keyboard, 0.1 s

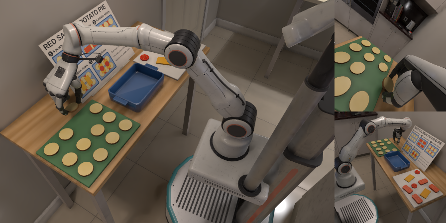R -372 834 703, -1 100 0, -51 -1 -86, 32, tips 21 30 177, 21 103 178, 9 62 97, -14 58 86, -30 57 78. Base. Camera 909, 2 77 63, 100 -3 0

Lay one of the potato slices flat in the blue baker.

> d20 r4 w15 i1 j1 x15
